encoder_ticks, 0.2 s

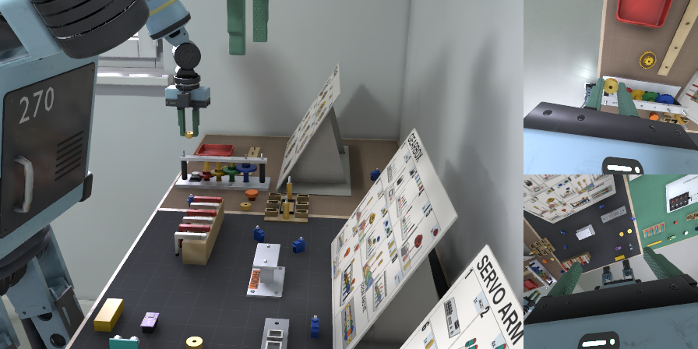R joints 115 14 -69 85 -78 115 -104, 430 -43 479, 0 0 -100, 0 -100 0, 110. L joints 37 122 -91 109 113 -28 68, 77 647 124, -1 1 -100, 100 7 0, 25. Torso joints 502. Base. Camera 650 -871 600, -22 91 -35, 97 24 0
3356,2205,1261,3015,1164,3353,868,110,2467,3431,1018,3292,3335,1732,2817,25,502,0,0,2048

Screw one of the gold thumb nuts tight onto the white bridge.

3355,2205,1260,3014,1163,3352,867,110,2389,3466,1071,3395,3255,1782,3053,13,503,0,0,2048
